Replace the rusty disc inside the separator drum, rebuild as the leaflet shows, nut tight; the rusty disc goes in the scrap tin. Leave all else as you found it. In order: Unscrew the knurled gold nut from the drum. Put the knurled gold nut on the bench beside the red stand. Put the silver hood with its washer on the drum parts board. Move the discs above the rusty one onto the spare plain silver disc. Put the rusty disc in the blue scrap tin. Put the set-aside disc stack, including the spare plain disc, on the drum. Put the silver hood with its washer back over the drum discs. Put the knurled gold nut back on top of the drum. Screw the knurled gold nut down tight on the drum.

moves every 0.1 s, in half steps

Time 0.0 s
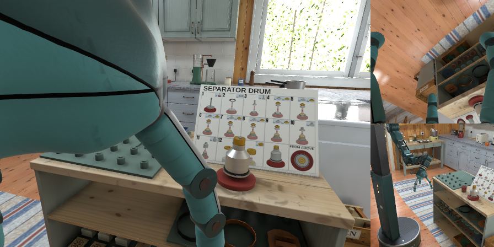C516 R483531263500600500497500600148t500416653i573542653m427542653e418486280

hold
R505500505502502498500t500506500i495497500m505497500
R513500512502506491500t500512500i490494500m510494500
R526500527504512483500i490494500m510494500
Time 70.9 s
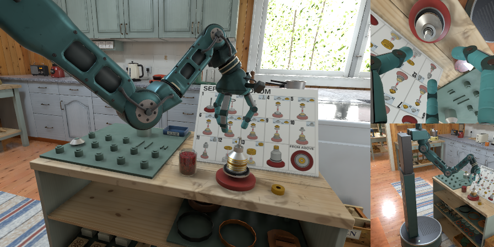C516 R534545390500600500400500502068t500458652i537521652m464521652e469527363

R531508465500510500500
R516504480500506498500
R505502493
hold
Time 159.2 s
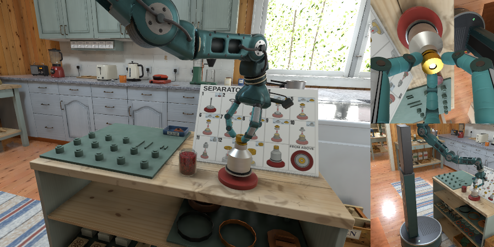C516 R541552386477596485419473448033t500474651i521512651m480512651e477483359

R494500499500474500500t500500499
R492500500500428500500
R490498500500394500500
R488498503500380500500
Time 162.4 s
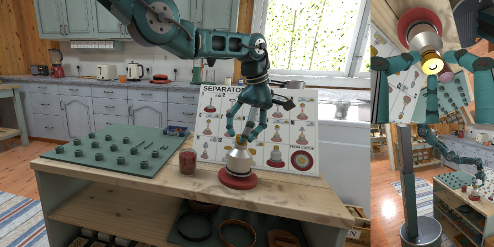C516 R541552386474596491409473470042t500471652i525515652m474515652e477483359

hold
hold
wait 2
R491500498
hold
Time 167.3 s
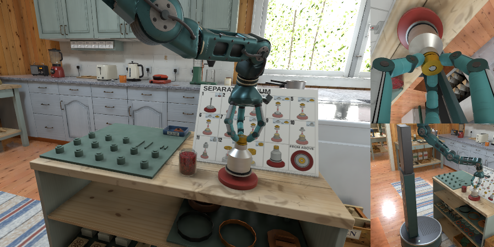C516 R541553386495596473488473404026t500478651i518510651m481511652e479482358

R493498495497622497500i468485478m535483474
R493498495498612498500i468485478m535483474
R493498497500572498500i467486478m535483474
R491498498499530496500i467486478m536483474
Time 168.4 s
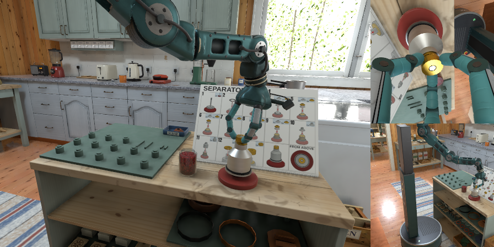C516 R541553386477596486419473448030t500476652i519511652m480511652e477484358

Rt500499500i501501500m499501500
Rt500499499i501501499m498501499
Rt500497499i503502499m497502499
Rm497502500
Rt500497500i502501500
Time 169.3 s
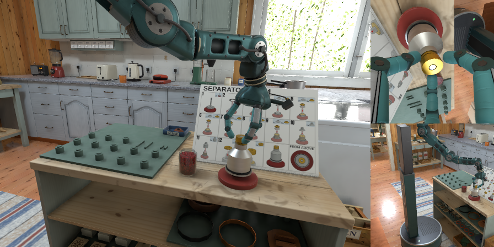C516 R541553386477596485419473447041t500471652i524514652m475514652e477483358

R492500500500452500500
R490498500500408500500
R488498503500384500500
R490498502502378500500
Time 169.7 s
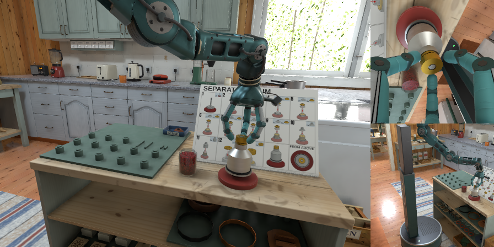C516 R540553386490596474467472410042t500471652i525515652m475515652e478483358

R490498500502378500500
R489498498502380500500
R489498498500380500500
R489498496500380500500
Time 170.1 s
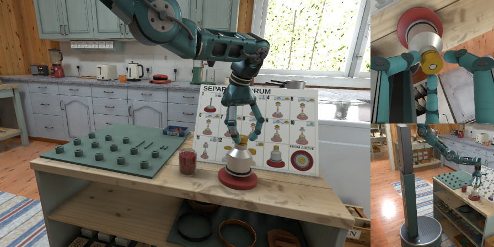C516 R540553386513596476547473416042t500471652i525515652m475515652e478482358

R489498496500378502500
R489498496500380502500
R491498496500380500500
R490498494500380500500
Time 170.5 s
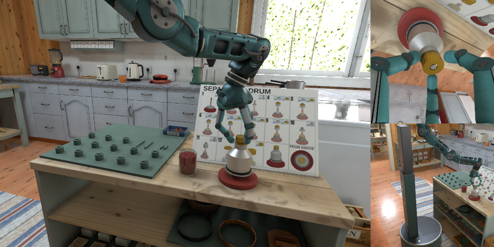C516 R540553386526596495594473481042t500471652i525515652m475515652e479481359

R492498493500380500500
R493498495500380500500
R493498495498380500500
R493496497498380500500
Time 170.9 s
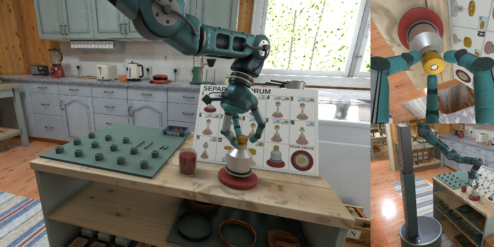C516 R540553385521596516576474559042t500471652i525515652m475515652e480479360

R493496497500380500500
R493498497500380500500
R495498497500380500500
R496498499500380498500
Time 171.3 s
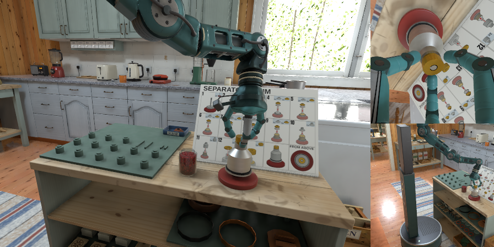C516 R541552385500596527505473596042t500471652i525515652m475515652e480480360

R496498501500380498500
R494500501500380498500
R497498503500380500500
R494500501500378500500
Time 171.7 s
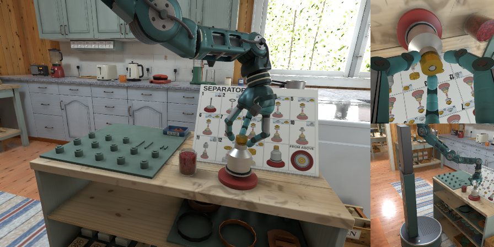C516 R541552386480596518431473567042t500471652i525515652m475515652e478481360

R497498503502378498500
R494500501502380498500
R495500503500380500500
R495500503500388500500
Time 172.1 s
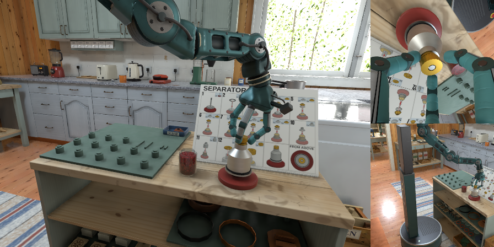C516 R541553386472596497404472491042t500471652i525515652m475515652e477483359

R494498501502428498500
R493500497502472498500
hold
R494498499
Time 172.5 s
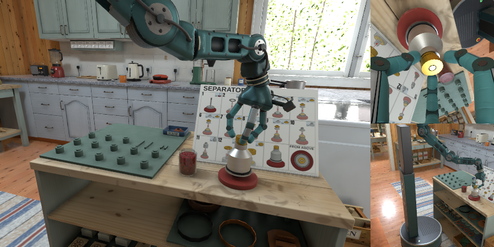C516 R541553386475596492408473470042t500471652i525515652m475515652e477483359

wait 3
R494498499
hold
hold
Rt500504500i496498500m503498500
hold
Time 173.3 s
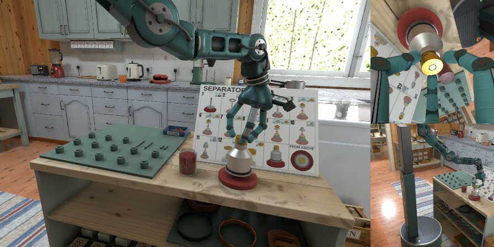C516 R541552386474596492408473470041t500471652i525514652m475514652e477483359

Rt500504500i496498500m503498500
Rt500504500i496498500m503498500
Rt500504500i496498500m503498500
Rt500499500i496498500m503498500
Rt500499500i499500500m504498500
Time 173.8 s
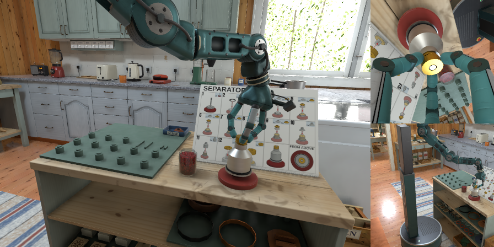C516 R541552386474596492408473470031t500475653i520512653m479512652e477483359

Rt500511495i487492493m512493494
Rt500523490i474485484m525486485
Rt500527487i469482479m529483480
hold
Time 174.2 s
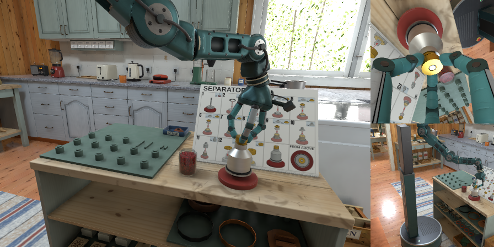C516 R541553386474596492408473470027t500478652i518510652m481511651e477484359

Rt500525487i470483479m529483480
hold
Rt500526486i469482478m530483479
R494498499500526500500
R493498497498570502500t500527485i468482477m531482478
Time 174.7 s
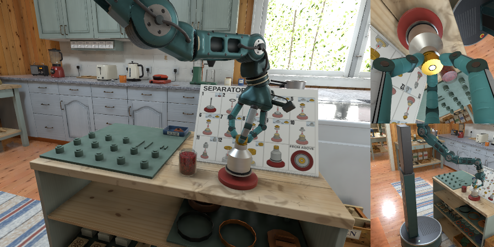C516 R541553386474596495405474482026t500478652i518510652m482511651e477484358

R493498495498606502500t500528484i467481475m532482476
R493498495498618500500
R490498494498622500500
R490498494500622500500
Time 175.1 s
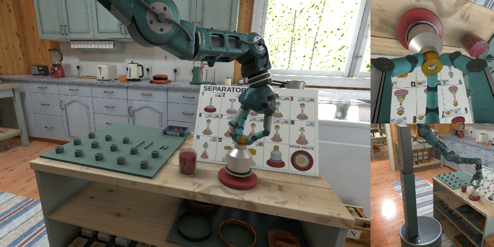C516 R541553386479596516423473559026t500478651i518510652m481511651e477483359

R489498494500620500500
R489498496498620502500
R489496496498620502500
R487496497500620502500
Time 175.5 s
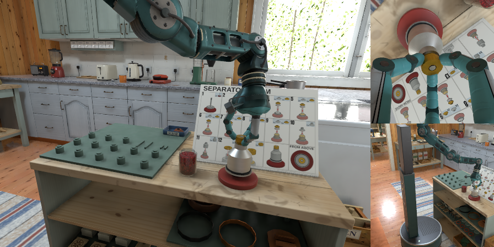C516 R541553386498596526494474596026t500478651i518510652m481511651e479481360

R487496497500620500500
R487496499500620500500
R485496499500620500500
R485496499502620500500
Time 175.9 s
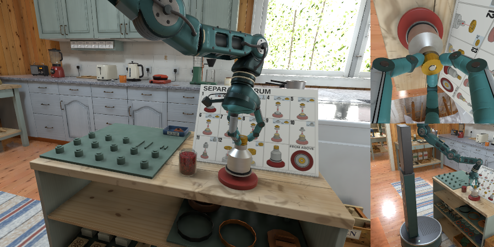C516 R540553386519597518569474568026t500478651i518510652m481511651e480479361

R488496501502620500500
R488496501502622500500
R488496503502622500500
R490498502502620500500
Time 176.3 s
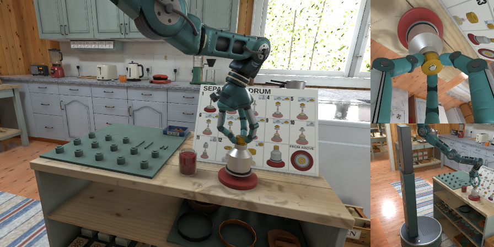C516 R540553386526597497596474492026t500478651i518510652m481511651e480479360

R490498502502620498500
R492498502502622498500
R492498502502622498500
R494498501502622498500
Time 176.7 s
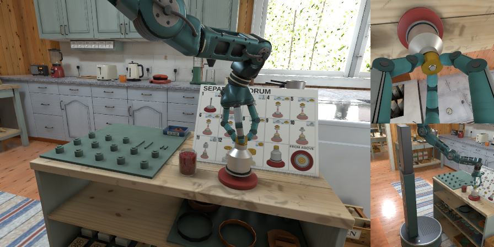C516 R541553386515596478557474422026t500478651i518510652m482511651e480480359

R494498501500622498500
R496498501500622498500
R496498501499622496500
R496498499499620496500
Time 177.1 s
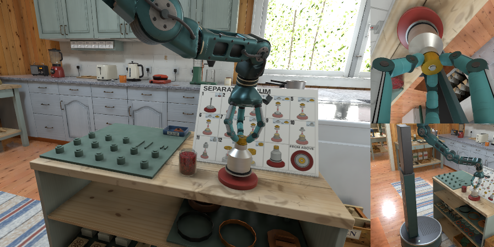C516 R541553386492596474478473406026t500478651i518510652m482511651e479482358

R496498499497620497500i466482475m532482476
R495498497498622498500i466482475m532482476
R496498499499596496500i466482475m532482476
R494498499499550496500i466482475m532482476
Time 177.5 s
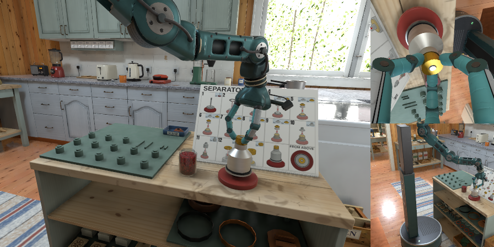C516 R541553386477596486420473446026t500478651i518510652m482511651e477483358

R494498501i466482475m533482476
Ri466482475m532482476
Ri466482475m532483476
Ri466482475m532483476
Rt500515493i481490490m518490490
Rt500499500i499500500m501500500
Ri501500500m499500500
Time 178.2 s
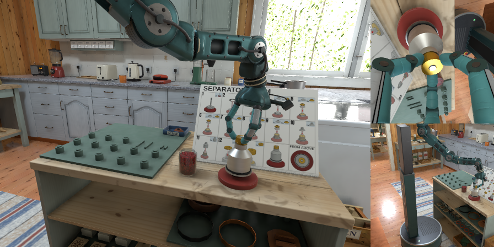C516 R541553386478596486419474447028t500477652i519511652m481511652e477484358

Rt500499500i501501500m499501500
Rt500499500i501501500m499501500
Rt500498500m498501500
Rt500495500i505503499m495503500
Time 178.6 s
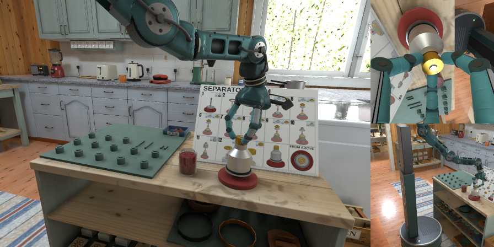C516 R541553386478596485419473447033t500475652i521512653m479512652e477483359

Ri506503499
hold
Rt500499501i502501501
Ri500500501
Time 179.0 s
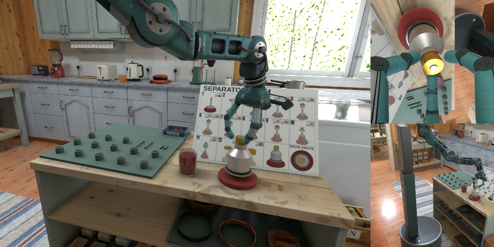C516 R541553386478596485419473447043t500470652i526515652m475515652e477483359

hold
R492498500500474500500
R490498500500428500500
R490500500500394500500
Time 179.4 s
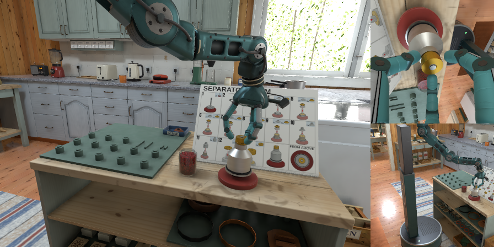C516 R541553386481596481433473431043t500470653i526515653m474515652e477483358

R490500500500382500500
R490498500500380500500
R490498500500378502500
R490498500500378502500
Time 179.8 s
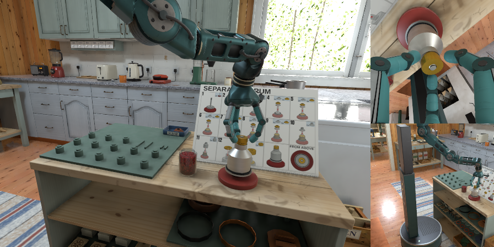C516 R540553386505596473519473406043t500470653i526515653m474515652e478482359

R489498498502380502500
R487498497502380502500
R489496494500380500500
R489496494500380500500
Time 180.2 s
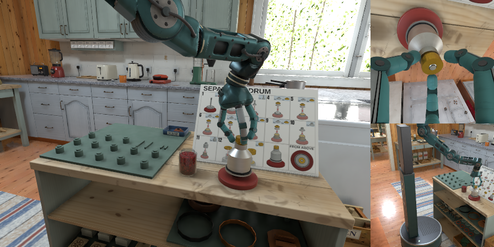C516 R540553386523596487583473452043t500470653i526515653m474515652e479480359

R489498494500380500500
R490498494500380500500
R491498496498380500500
R493498495498380500500
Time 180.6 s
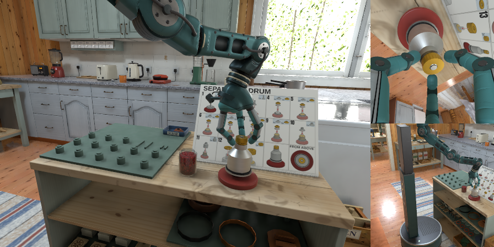C516 R540553386526596506594473522043t500470653i526515653m474515652e480480360

R493498497500380500500
R493496495500380500500
R495496497500380500500
R495498497500380500500
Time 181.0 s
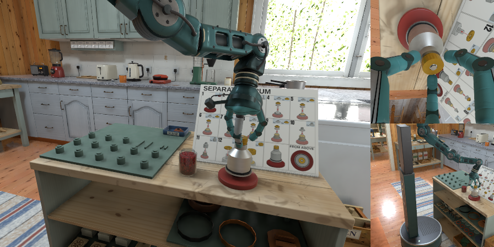C516 R541553386509596525536473589043t500470653i526515653m474515652e480479360

R496498499500378500500
R494498499500378498500
R496498501500380498500
R494500501500380498500
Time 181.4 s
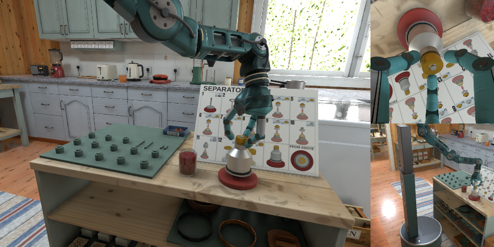C516 R541553386487596524455473585043t500470653i526515653m474515652e479481360

R497498503500380498500
R494500501500380498500
R495498503500380500500
R495500503500380500500
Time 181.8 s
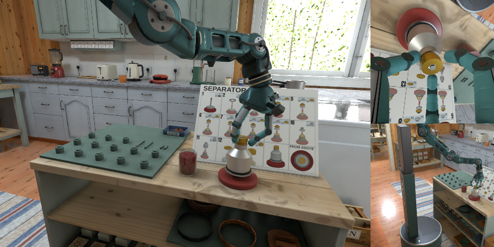C516 R541553386473596505406472522043t500470653i526515653m474515652e478482359

R495498503502380500500
R494498501502406498500
R494498499502450498500
hold
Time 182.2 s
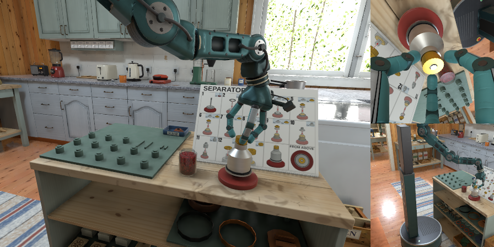C516 R541553386474596492408473471043t500470653i526515653m474515652e477483359

hold
hold
Rt500506500i495497500m504498501
Rm508495501
Rt500506500m504498500
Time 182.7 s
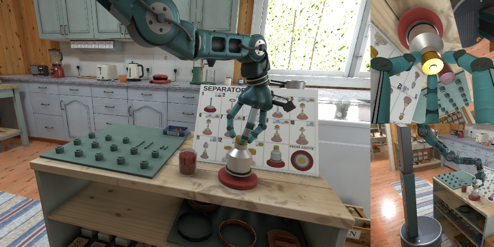C516 R541553386474596492408473470039t500473653i524514653m476514653e477483359

Rt500505500i495497500m505497500
Rt500506498i494496498m506496497
Rt500513494i485491492m516491492
Rt500519490i478487486m523487486
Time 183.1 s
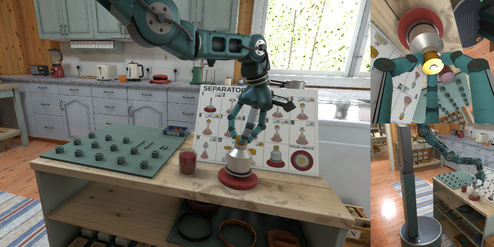C516 R541553386474596492408473470030t500477653i520512653m480511653e477483359

Ri479488487
Rt500519491i477487486m523487486
Rt500520490i476486485m524486485
Rm525486485
hold
R493498495500526500500
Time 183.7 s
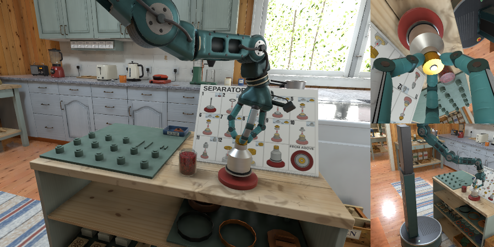C516 R541553386474596492408473471027t500478652i519511652m482511652e477483359

R492498493498572500500
R490498494498606500500
R490498494498618500500t500521489i474485483m526485483
R488496492500622500500t500524487i471483480m529483480
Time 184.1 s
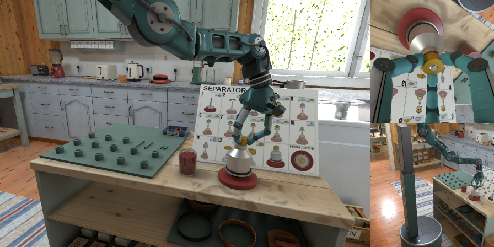C516 R541553386476596512413473541026t500478652i519511652m482511652e477483359

R489496494498622500500t500526485i468481476m532482477
R487496495498620502500t500527484i467481475m533481475
R485496497498620500500t500527485m533481476
R485496497498620500500
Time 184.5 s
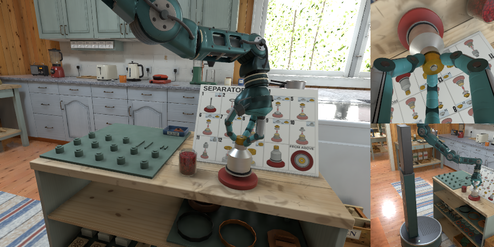C516 R541553386490596525465473590026t500479651i519511652m482510651e478481360

R485496499500620500500
R485496499500620502500
R486496501500620502500
R486496501500620500500
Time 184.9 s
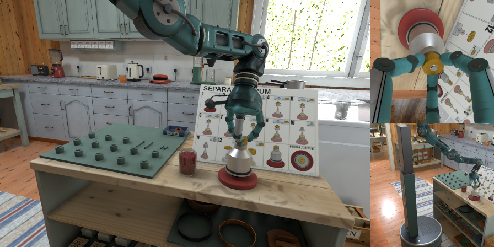C516 R541553385514597522554474580026t500479651i519511652m482510651e480479360

R486494503500620500500
R488494503500620500500
R489496504502620500500
R491496504502620498500
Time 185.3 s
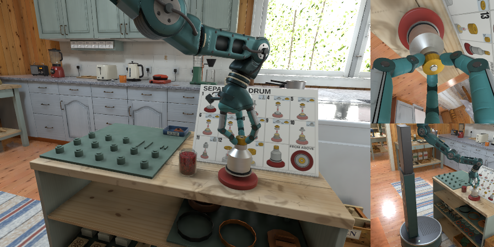C516 R540553386525597505594474522026t500479651i519511652m482510651e480479360

R493494504502620498500
R495496503500620500500
R495496503500620500500
R497496503502620498500
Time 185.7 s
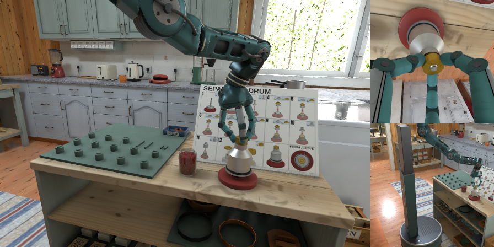C516 R540553386519596481572474436026t500479651i519511652m482510652e480479360

R497496503502622498500
R498496500500622498500
R498496500500620498500
R498496498500620498500
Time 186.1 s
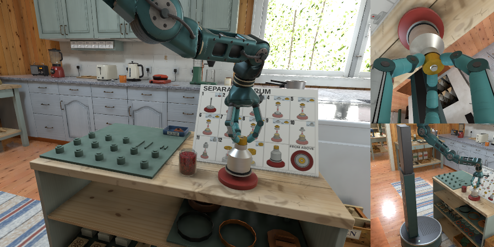C516 R540553387498596473498473404026t500479651i519511652m482510652e479481359

R497496497500620498500
R497496497498620498500
R497496495498622498500
R495496495500596498500
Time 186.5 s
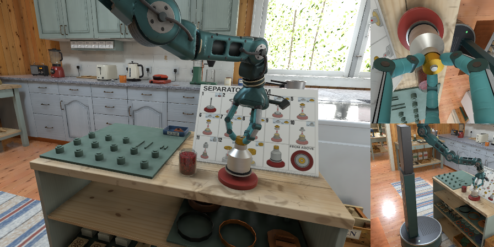C516 R541554387479596483426473438026t500479651i519511652m482510652e478483359

R493496497500548498500
R493496497t500526486m533482476
R493496497498502500500
Rm533482476
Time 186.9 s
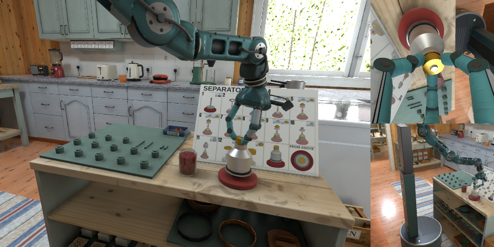C516 R541554386477596486419473447026t500479651i519511652m482510651e477483359

Rm533482476
Rt500514494i481489490m518490490
Rt500499500i499500500m501500500
Ri501500500m499500500
R491496498t500499500i501501500m499501500
